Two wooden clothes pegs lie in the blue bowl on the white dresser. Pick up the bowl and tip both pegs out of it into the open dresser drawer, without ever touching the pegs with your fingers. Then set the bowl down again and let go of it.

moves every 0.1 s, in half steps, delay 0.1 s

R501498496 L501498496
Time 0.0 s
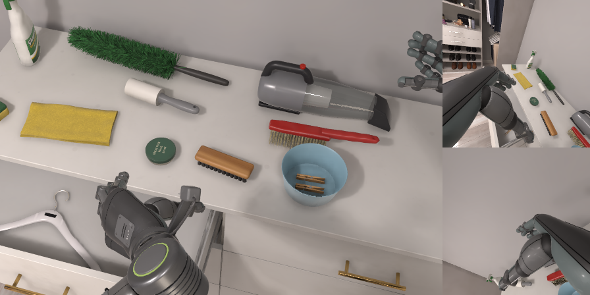C553 R595659421409496542542505591114t518487647i525624648m505625649r485625645l467623622e654741359 L481677359530566569592497462114t518513647i525376648m505376649r485375645l467377622e428679268

R501496496 L501496496
R501490496e498492499 L503488497e499492504
R501480496e498484499 L503480497e499482504
R503468497e498472499 L503470497e498470506
R503460497e498464499 L501460496e498462508
R503450497e498454499 L501450498e498454506
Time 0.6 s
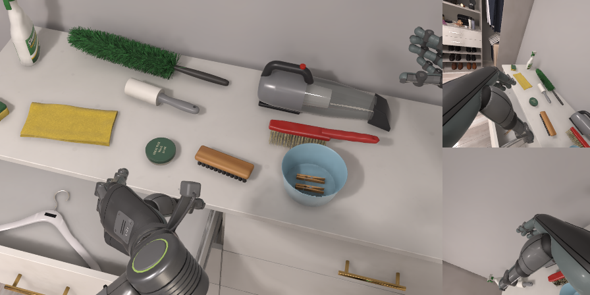C553 R595655421409496542542505591114t518487647i525624648m505625649r485625645l467623622e654739359 L481674359530566569592497462114t518513647i525376648m505376649r485375645l467377622e428676268

R501442496e500446500 L501440498e504444499
R501436496e500440500 L503436497e509438492
R501436496e498440499 L503436497e506440493
R503440497e498444499 L503442497e502444501
R503446497e498448499 L501446496e498448506
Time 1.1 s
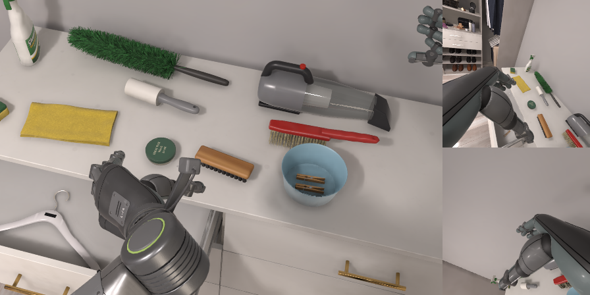C553 R595643421409496542542505591114t518487647i525624648m505625649r485625645l467623622e654727359 L481661359530566569592497462114t518513647i525376648m505376649r485375645l467377622e429665266

R502448499e498450499 L501446498e498450506
R501446496e498450499 L501444496e499448504
R501446496e498450499 L503446497e498448506
R501444496e498448499 L503444497e498446506
R503444497e498448499 L503444497e498446506
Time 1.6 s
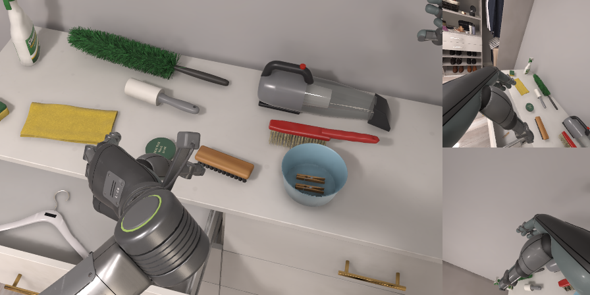C553 R595631421409496542542505591114t518487647i525624648m505625649r485625645l467623622e654715359 L481650359530566568592497462114t518513647i525376648m505376649r485375645l467377622e429653266

R503446497e498448499 L501444496e498448508
R503444497e498448499 L501444496e498446506
R501446496e498450499 L501446496e498448508
R501442496e498446499 L503444497e501446504
R501444496e498450499 L503446497e498448506
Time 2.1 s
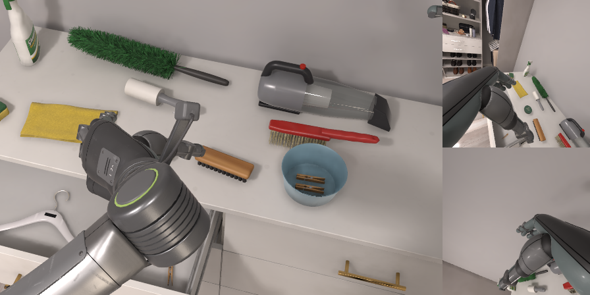C553 R595620421409496542542505591114t518487647i525624648m505625649r485625645l467623622e654704359 L481638359530566568592497462114t518513647i525376648m505376649r485375645l467377622e429642266

R501444496e498448499 L503444497e501446504
R503448497e498452499 L501446496e498448508
R503446497e498450499 L501444496e498448506
R503446497e498450499 L501444496e498448506
R501444496e498448499 L503444497e498448506
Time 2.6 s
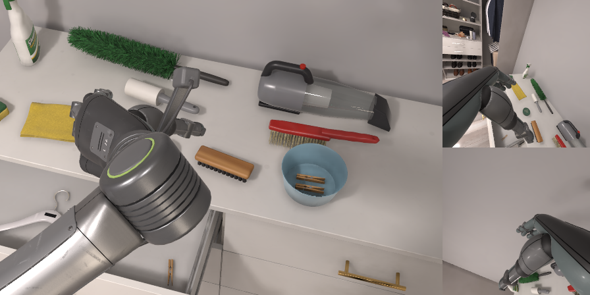C553 R595609421409496542542505591114t518487647i525624648m505625649r485625645l467623622e654692359 L481627359530566568592497462114t518513647i525376648m505376649r485375645l467377622e429631266

R501442496e498448499 L503444497e498446506
R501442496e498446499 L503444497e498446506
R503444497e498448499 L501444496e498446506
R503448497e498452499 L501446496e498448508
R503446497e498450499 L501446496e498448508
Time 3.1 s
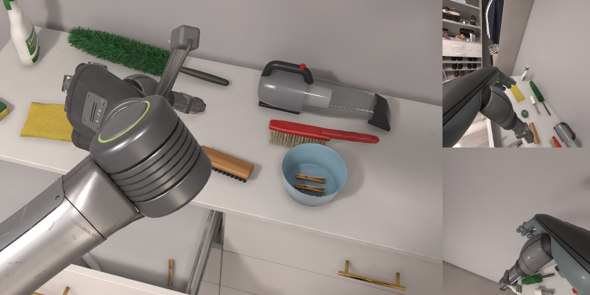C553 R595597421409496542542505591114t518487647i525624648m505625649r485625645l467623622e654681359 L481615359530566568592497462114t518513647i525376648m505376649r485375645l467377622e429619266

R501446496e498450499 L503446497e498448508
R502448494e498452499 L503448497e495450511
R502456494e496460499 L503456497e488456519
R503466497e498470499 L501466496e490466520
R501476496 L503476497e494476515
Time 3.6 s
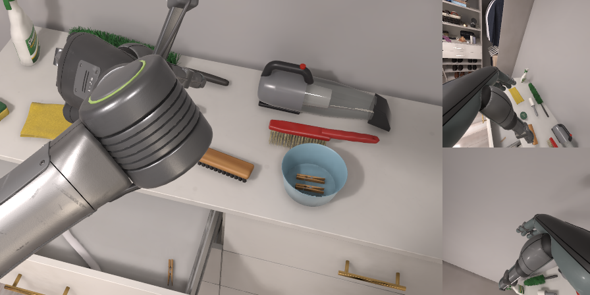C553 R595587421409496542542505591114t518487647i525624648m505625649r485625645l467623622e654670359 L481605359530566569592497462114t518513647i525376648m505376649r485375645l467377622e428608267

hold
hold
R504494495
hold
L501496496
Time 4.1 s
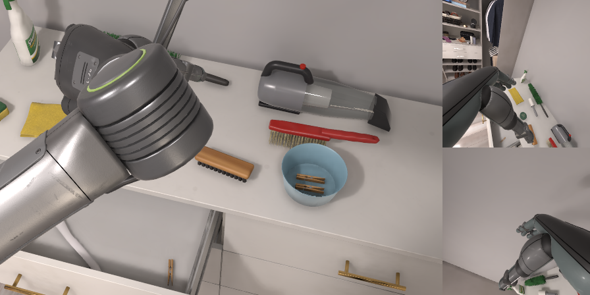C553 R595585421409496542542505591114t518487647i525624648m505625649r485625645l467623622e654668359 L481603359530566569592497462114t518513647i525376648m505376649r485375645l467377622e428605268

hold
hold
hold
L502498499
L505502506499504502500
L507506512499506504500
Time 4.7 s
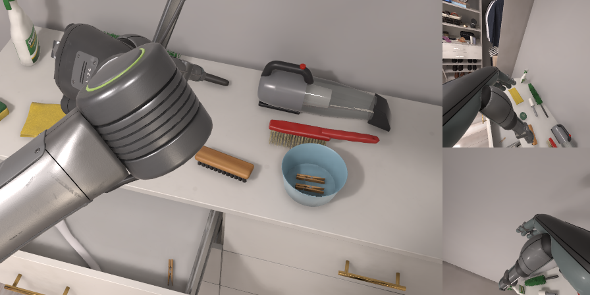C553 R595585421409496542542505591114t518487647i525624648m505625649r485625645l467623622e654667359 L481603359530566569592497462114t518513647i525376648m505376649r485375645l467377622e427605268

L508512521496510507500
L508516528496512507500
L511520534495516509500
L513526541495518511500
L515532546492520512500
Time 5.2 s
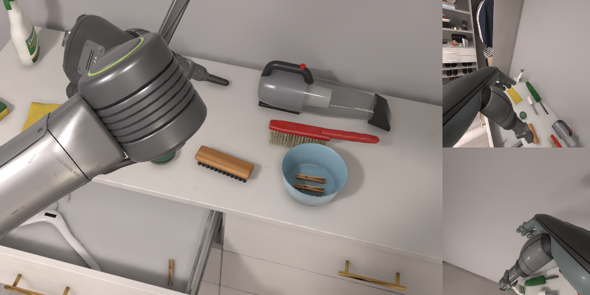C553 R595585421409496542542505591114t518487647i525624648m505625649r485625645l467623622e654667359 L483607365533570564589501454114t518513647i525376648m505376649r485375645l467377622e425607275

L518536551492522512500
L521540554492524512500
L523546557494526513500
L525552557494528515500
L528558561494530515500
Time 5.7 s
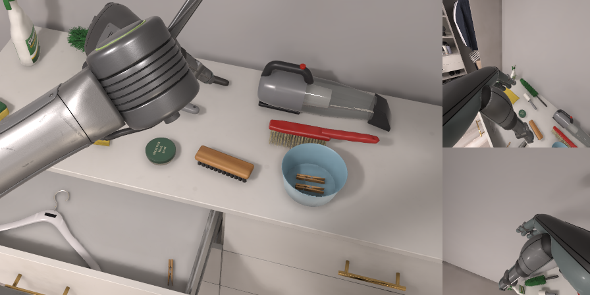C553 R595585421409496542542505591114t518487647i525624648m505625649r485625645l467623622e654667359 L486616376536577553579505439114t518513647i525376648m505376649r485375645l467377622e422612290

L530560559494530515500
L533564558494530513500e493556588
L534566554496530513500e494564590
L535568552496530513500e495574593
L535570552497530511500e499576587
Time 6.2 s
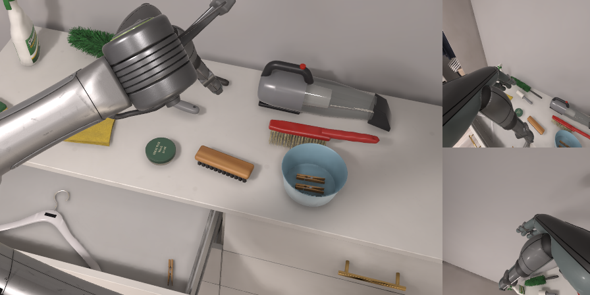C553 R595585421409496542542505591114t518487647i525624648m505625649r485625645l467623622e654667359 L493631389538583540562509422114t518513647i525376648m505375649r485375645l467377622e419623310

L536570548497530510500
L537570542499530510500
L537568538499528510500
L536564534500526508500
R503498497 L535562529500524506500
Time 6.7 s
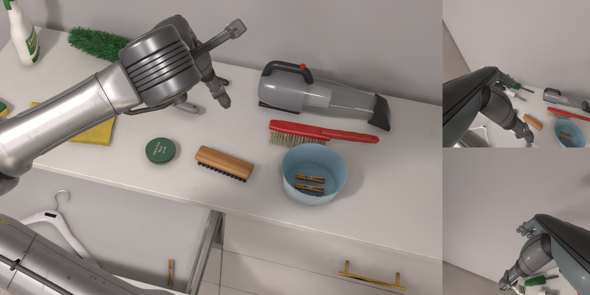C553 R595585421409496542542505591114t518487647i525624648m505625649r485625645l467623622e654667359 L500646399539587530542512410114t518513647i525376648m505375649r485375645l467377622e419639326

L532558524500522506500
L532554520503520505500
L528548517503516505500
L525542514501514502500
L522534511501512502500
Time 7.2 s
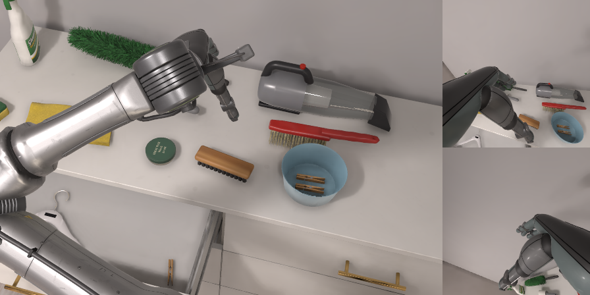C553 R595585421409496542542505591114t518487647i525624648m505625649r485625645l467623622e654667359 L507659405540588524528514405114t518513647i525376648m505375649r485375645l467377622e421654337

L517528507501510502500
L513522504501508502500
L510514501
hold
L503500497500502500500
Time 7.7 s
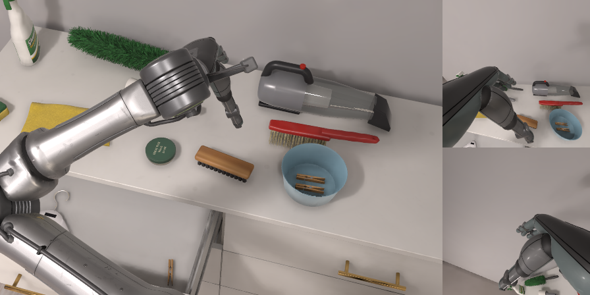C553 R595585421409496542542505591114t518487647i525624648m505625649r485625645l467623622e654667359 L510664407540589522521514403114t518513647i525376648m505375649r485375645l467377622e423662341

hold
hold
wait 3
L502496494
hold
L502494494
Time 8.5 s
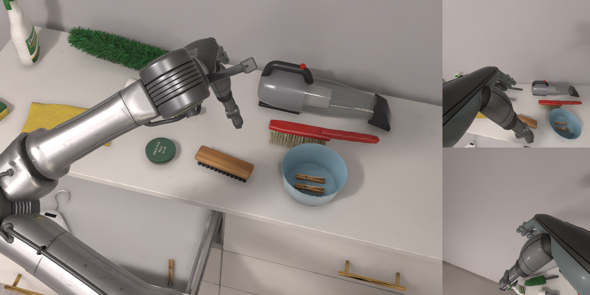C553 R595585421409496542542505591114t518487647i525624648m505625649r485625645l467623622e654667359 L510665407540589522521514403114t518513647i525376648m505375649r485375645l467377622e423662341

hold
hold
hold
L519522499502508501500t500499500i500501500m500501500r500501500l500501501
L535548500505516504500t500496501i500505501m500505500r500505500l500503502
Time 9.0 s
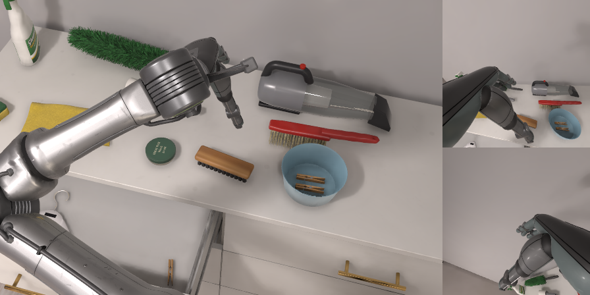C553 R595585421409496542542505591114t518487647i525624648m505625649r485625645l467623622e654667359 L510664407540589522521514403114t518513647i525376648m505375649r485375645l467377622e423662341

L555580506507524504500t500492501i500508501m500508500r500508500l500506503
L566598511508530507500t500490501i500509500m500510500r500510500l500507504
L572610511509534505500t500489500i500509500m500510500r500510500l500507503
L575612506510534503500t500490500i500509500m500511500r500510500l500507503
L578612498512532502500t500490500i500510500m500511500r500510500l500507503
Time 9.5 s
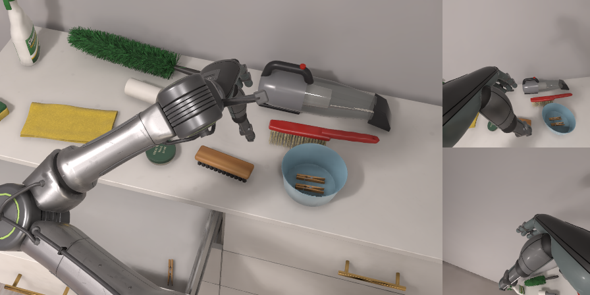C553 R595585421409496542542505591114t518487647i525624648m505625649r485625645l467623622e654667359 L520681409541589518503519402095t518501648i525388649m505387649r485387645l467386627e430684349

L580610491515530500500t500490500i500511500m500511500r500511500l500508502
L582608485515528498500t500490500i500511500m500510500r500511500l500509501
L583606481518526497500t500490500i500510500m500510500r500511500l500510500
L584604477518522497500t500491500i500510500m500511500r500510500l500510500
L583600475518520495500t500491500i500505500m500505500r500505500l500504500
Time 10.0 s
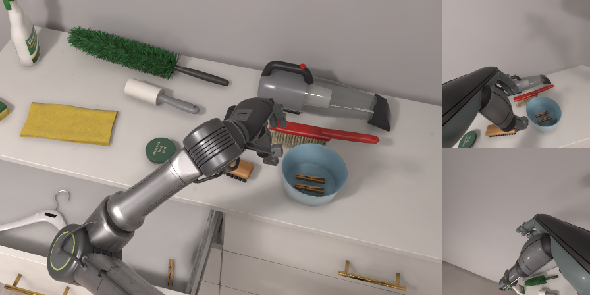C553 R595585421409496542542505591114t518487647i525624648m505625649r485625645l467623622e654667359 L537705408545588517481529406062t518485648i525405649m505404649r485404645l467401630e448721348

L579598472518514495500t500498500i500504500m500504500r500504500l500504500
L578596469518510495500t500497500l500503500
L567590472516506496500i500503500l500503500
L554580479513504500500t500500499i500501500l500499500
L536558486t500499500l500501500
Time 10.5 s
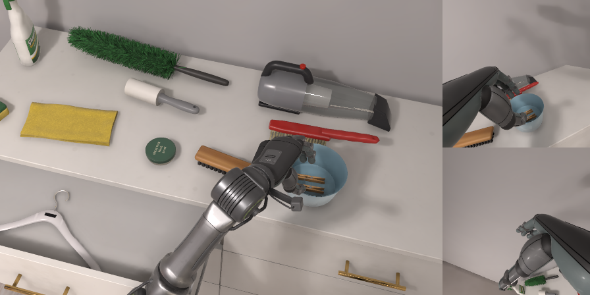C553 R595585421409496542542505591114t518487647i525624648m505625649r485625645l467623622e654667359 L554726403550583524472541413047t518477648i525412649m505412649r485411645l467409630e475755331

L519532491
hold
hold
hold
hold
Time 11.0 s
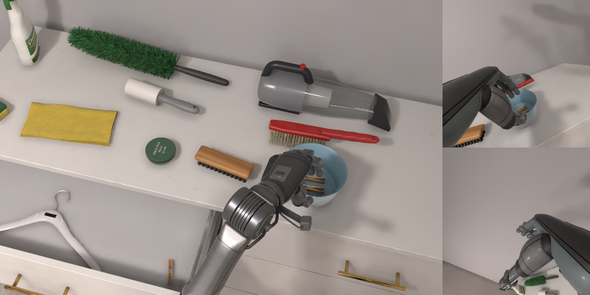C553 R595585421409496542542505591114t518487647i525624648m505625649r485625645l467623622e654667359 L559734402549583526471544415046t518476648i525413649m505412649r485411645l467409630e486763321

L508518502501500498500t500498500i500502500m500502500r500502500l500502500
L515542506t500494499i500504499m500501500r500506500l500505500
L522572511t500498500i500502500m500501500r500501500l500501500
L527586514t500497500i500504500m500504500r500503500l500502500
L526584512t499495500i500506500m500507500r500505500l500505500
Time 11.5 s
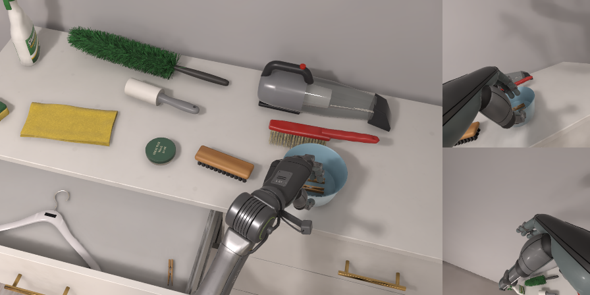C553 R595585421409496542542505591114t518487647i525624648m505625649r485625645l467623622e654667359 L561742403550583526471544415041t518473648i525416649m505413649r485415645l467412630e490766317

L522568509t500491500i500510500m500510500r500509500l500509500
L515548506t500489500i500507500m500510500r500510500l500510500
L510530503t500496500i500505500m500505500r500505500l500505500
L504516501t500496500i500504500m500504500r500504500l500504500
L502506499t500494498i500504499m500502499
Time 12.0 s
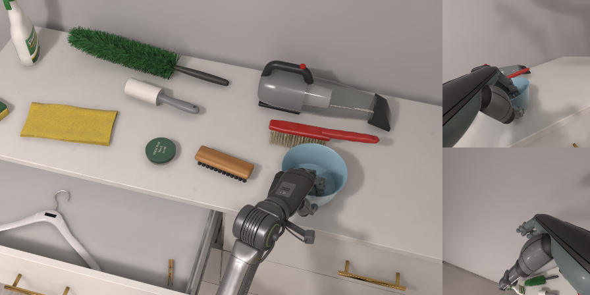C553 R595585421409496542542505591114t518487647i525624648m505625649r485625645l467623622e654667359 L565754405550583526471544415019t518463648i525426649m505426649r485426645l467423630e499770307

Lt501486496i500507498m500504499
Lt500499500i500502500m500502500r500502500
Lt499501502i500502501m500504501r500505500
Lt499507502i500497501m500504501r500505500
Lm500505500r500505500
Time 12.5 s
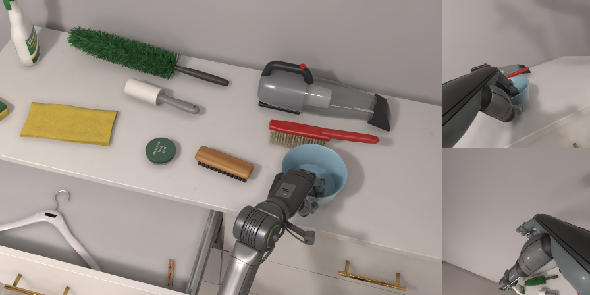C553 R595585421409496542542505591114t518487647i525624648m505625649r485625645l467623622e654667359 L565755405550583526471544415009t518458648i525431649m505431649r485431645l467425630e499771306

Lm500506500r500505500
Lm500506500r500505500
Lt501492498i500504499m500501499r500503500l500501500
Lt502478493i500512496m500503497
Lt500497500i500503500m500501500r500502500l500503500
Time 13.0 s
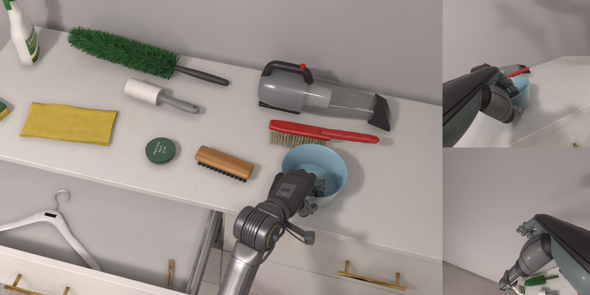C553 R595585421409496542542505591114t518487647i525624648m505625649r485625645l467623622e654667359 L565755405550583526471544415005t518457647i525430649m505438649r485437645l467425630e499771306

Lt500502501m500499501r500501500l500507500
Lt501489496i499507497m500502499l500502500
Lt503474489i499514494m500506497l500502500
L502496499t503472487i499515493m500507496l500501500
L502488499t502475489i500515494l500502499
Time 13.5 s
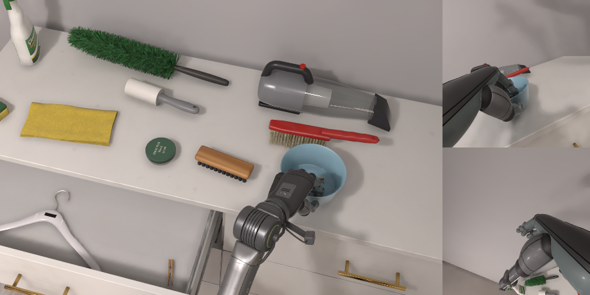C553 R595585421409496542542505591114t518487647i525624648m505625649r485625645l467623622e654667359 L565755405550583526471544415000t519452646i524432648m505439648r485438645l467429630e499771306

L501478498i500516494m501507497r500501500l500502499
L501466498t502475489
L501454496t502472487i499518493
L501448496
L501446498t500472487i498519493m500509496r500501500
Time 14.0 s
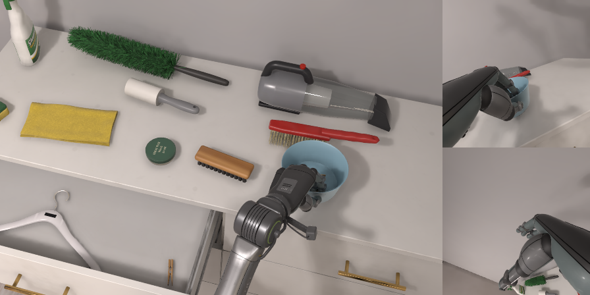C553 R595585421409496542542505591114t518487647i525624648m505625649r485625645l467623622e654667359 L565749405550583526472544415000t521451646i526432649m505440648r485439645l468431629e499770310

L501462498
hold
hold
hold
hold
L475482499506506495500
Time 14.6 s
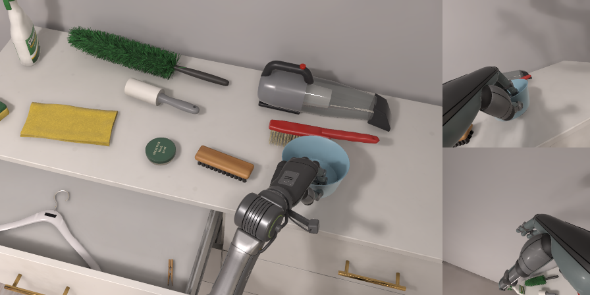C553 R595585421409496542542505591114t518487647i525624648m505625649r485625645l467623622e654667359 L565744405550583526472544415000t520451646i523433649m504441648r485440645l467431629e497768315

L450470500507510490500t499473487i500520491m502509495
L427460493506512487500
L417458484502514486500
L414460474498516487500
L412464465491518489500
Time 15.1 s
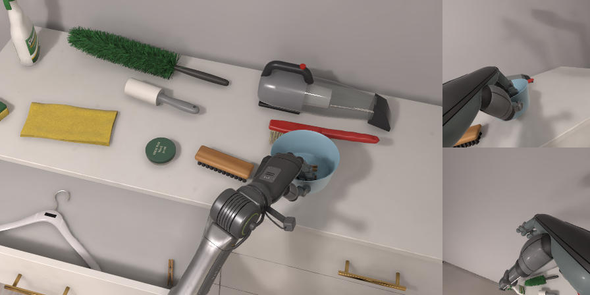C553 R595585421409496542542505591114t518487647i525624648m505625649r485625645l467623622e654667359 L555738405557579525469548418000t520451646i523433649m505440648r485440645l467431629e474761317

L413470457484516489500
L412476453478514491500
L411482448471512493500t498473487
L410486446464510495500
L408492445459506498500
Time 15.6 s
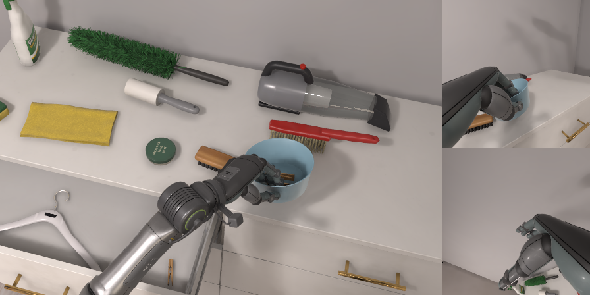C553 R595585421409496542542505591114t518487647i525624648m505625649r485625645l467623622e654667359 L536732396564576508463540416000t520451646i523433649m505440648r485440645l467431629e436735313

L409498448454502499500
L412502453451496502500
L416506460451494502500t497473487
L418508467453490505500
L419510472453488503500
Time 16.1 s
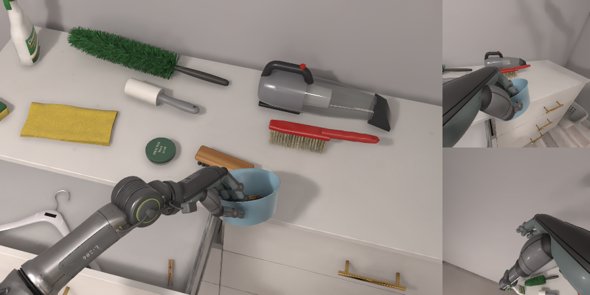C553 R595585421409496542542505591114t518487647i525624648m505625649r485625645l467623622e654667359 L516732384565574483463511408000t520451646i523433649m505440648r485440645l467431629e414701306

L419512478453486503500
L418514482453486503500
L416514487454484501500
L415514491454482499500t496473487m500510494
L411512498457480498500
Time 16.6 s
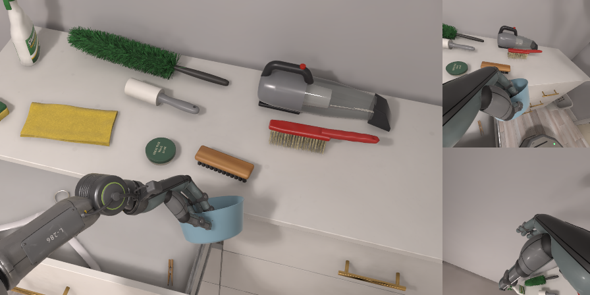C553 R595585421409496542542505591114t518487647i525624648m505625649r485625645l467623622e654667359 L499735379567565465473478406000t520451646i523433649m505440649r485440645l467431629e409679303

L409512504458478494500
L405512509461476490500
L403512511462474487500
L402514514463474485500
L403516517466472481500
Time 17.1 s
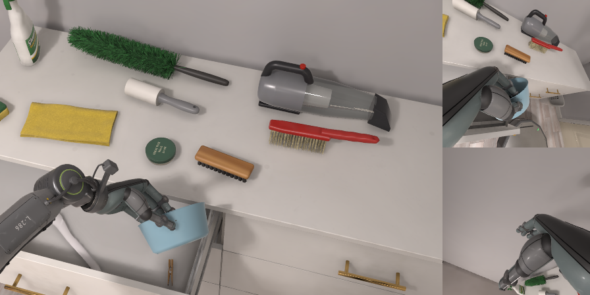C553 R595585421409496542542505591114t518487647i525624648m505625649r485625645l467623622e654667359 L479738381577549459486451414000t519451646i523433649m503440648r485440645l467431629e408674301

L404518519467472478500t496473487m503510494l499500500
L409522519470472476500
L415526518470472474500
L421530518471474472500
L430534517469474472500
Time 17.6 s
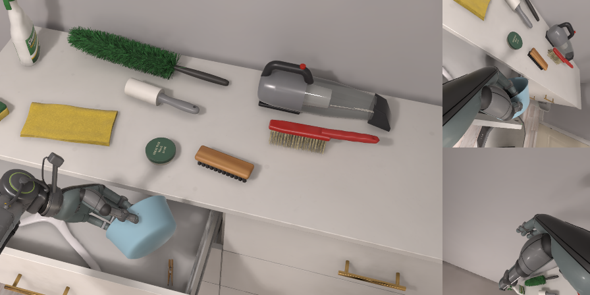C553 R595585421409496542542505591114t518487647i525624648m505625649r485625645l467623622e655667359 L459741386591526468493433426000t519451646i523433649m506440649r485440645l467431630e409686300

L439536517469476470500
L449538516469478470500
L455538518469480470500
L463534518468482467500
L468526517468484467500t495474488
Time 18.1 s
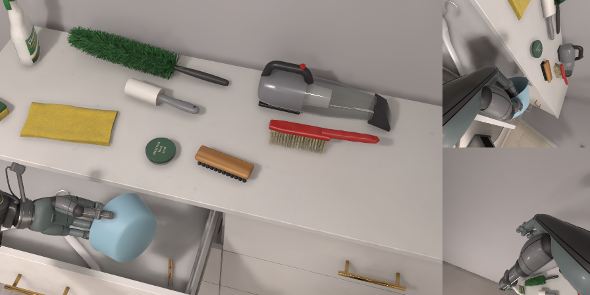C553 R595585421409496542542505591114t518487647i525624648m505625649r485625645l467623622e655667359 L445748390598499483489420441000t519451646i523434649m506440649r485440645l467431630e415703305

L472514517469488470500
L475502513474490474500
L485496508484494483500
L495494503492498491500
hold
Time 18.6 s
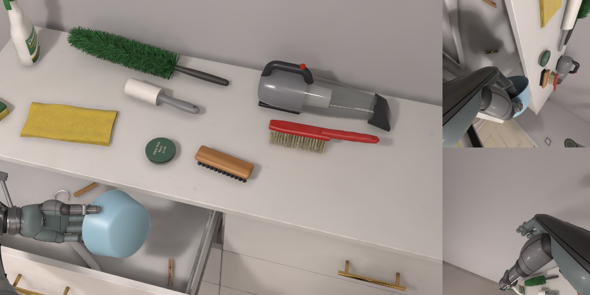C553 R595585421409496542542505591114t518487647i525624648m505625649r485625645l467623622e655667359 L438750395597476495476413457000t519452646i523434648m506440649r485440645l467431630e422713315

hold
hold
hold
L512500493507502506500
L522502488514506515500
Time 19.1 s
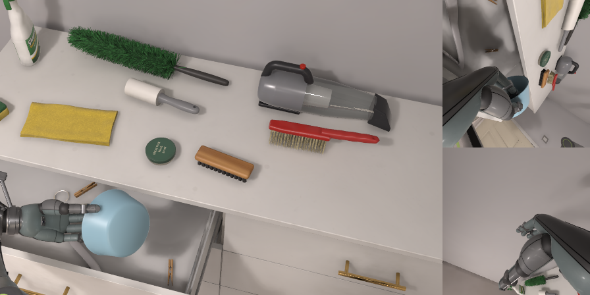C553 R595585421409496542542505591114t518487647i525624648m505625649r485625645l467623622e655667359 L438750395597475495475413458000t519452646i523434648m506440649r485440645l467431630e423713316

L530494482522510523500
L534484477527512529500
L538472476530516532500t494473487i500518492m500512493
L543464475532518533500
L549458477533520531500
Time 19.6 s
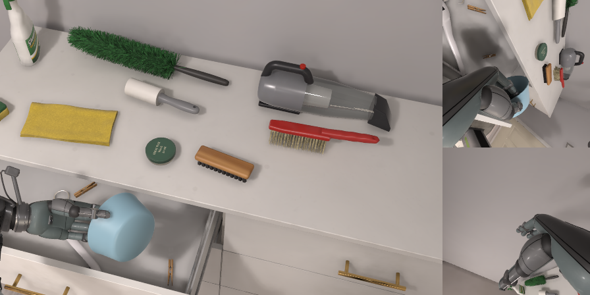C553 R595585421409496542542505591114t518487647i525624648m505625649r485625645l467623622e655667359 L445749391599495484487418444000t518452646i523434648m506440649r485440645l467431630e417708307

L555458477533522531500
L563458477531524530500
L572460476531524530500
L581462474529526528500
L587466474530528526500
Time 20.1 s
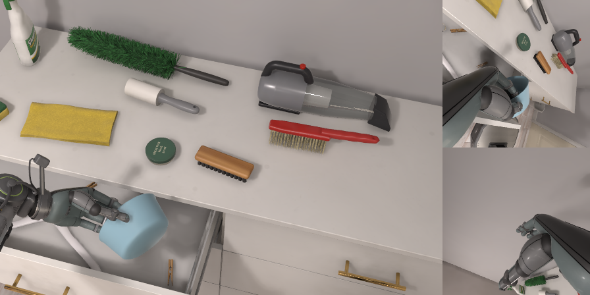C553 R595585421409496542542505591114t518487647i525624648m505625649r485625645l467623622e655667359 L457742386592523469493431428000t518452646i523434648m506440649r485440645l467431630e410691301

L593470474532528524500
L596474472533528522500i501518492m500512492l500500501
L598476473535528521500
L599478475537528517500
L600478480540526514500i498515494m498513492r501504498l500502499
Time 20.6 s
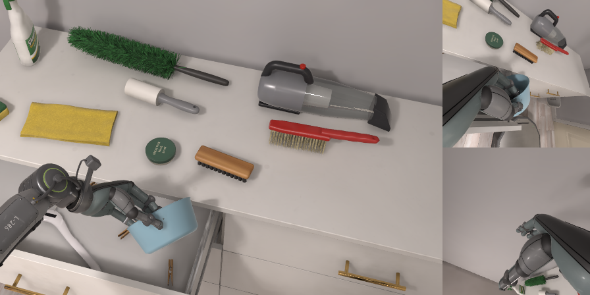C553 R595585421409496542542505591114t518487647i525624648m505625649r485625645l467623622e655667359 L477739381579547459487448416000t519452647i526435648m508440648r485440645l468430631e408676301

L599478484540526512500
L597478489541524508500
L597478496544522507500i499516493l499499500
L596478501545520503500
L596478508546520501500
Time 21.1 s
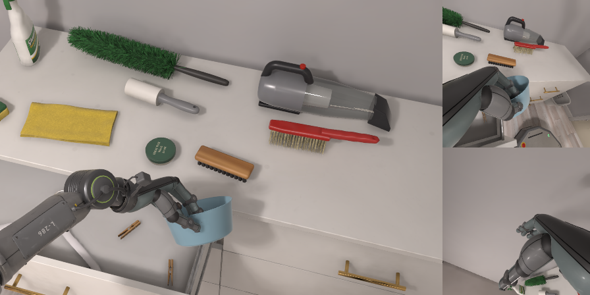C553 R595585421409496542542505591114t518487647i525624648m505625649r485625645l467623622e654667359 L497736379566565462474473407000t519452647i525434648m509440648r486442644l468431630e409677303

L594478515546518501500
L596478522546516499500
L597480531548512500500
L600484536548510500500m497514491
L601488545548506502500
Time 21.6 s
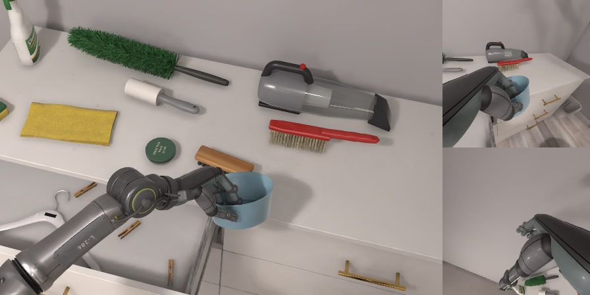C553 R595585421409496542542505591114t518487647i525624648m505625649r485625645l467623622e654667359 L517733384562576478462504408000t519452647i525434648m509440648r486442644l468430630e414699308

L604492550546502501500
L603498554541498504500
L599504553536494506500r500502499l501500500
L596510550529490509500
L594516543522488511500
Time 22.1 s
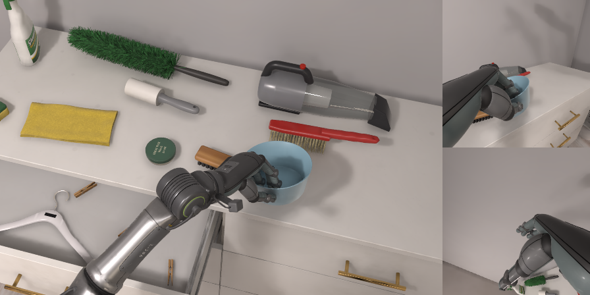C553 R595585421409496542542505591114t518487647i525624648m505625649r485625645l467623622e654667359 L538733397559581502461530413000t519452647i525434648m509440648r486441644l469430630e438734319

L591522538517486513500
L589530529510486516500t494472487m497515491l500499500
L588544520504486516500
L584556511499486516500
L570566502496488513500i499515493m499514491
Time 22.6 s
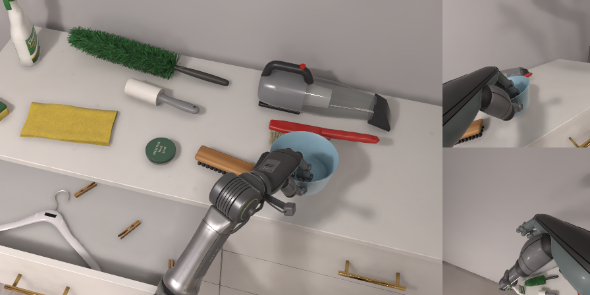C553 R595585421409496542542505591114t518487647i525624648m505625649r485625645l467623622e654667359 L557740405550585514466534412000t519452647i525434648m507440648r485441644l469429630e476758325

L551568498497492511500
L528558496498496508500m500511493
L514546496m503506496l499500500
L505530497
L503518497m503508496
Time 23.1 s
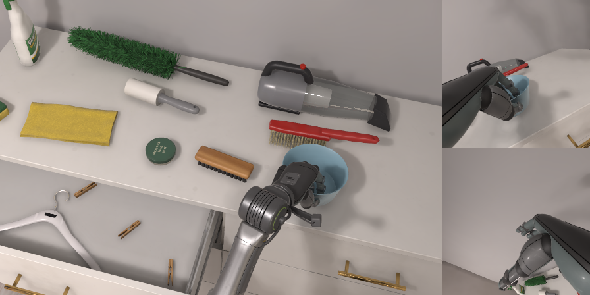C553 R595585421409496542542505591114t518487647i525624648m505625649r485625645l467623622e654667359 L565753405544589514468530410000t518452647i525434648m503440648r485441645l468429630e500767318

L501508498m502510495l500501500
hold
Lm501511494
hold
hold
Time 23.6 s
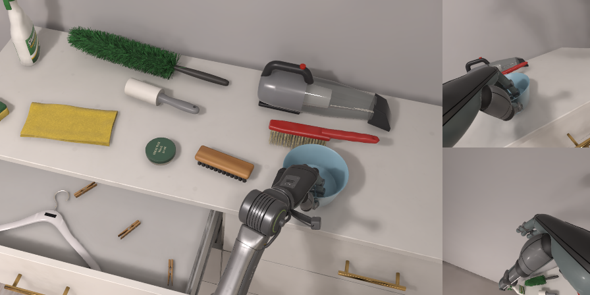C553 R595585421409496542542505591114t518487647i525624648m505625649r485625645l467623622e654667359 L565755406544589515468531410000t518452647i525435648m503440648r485440645l468430630e501768316

Lt496482493i499509497m502506497r500502499
Lt499497499i500502500m501501500r500501500
Lt500501500i500499500m500499500r500499500l500499500
hold
Lt499500499i500499499m500499499r500499500l500498500
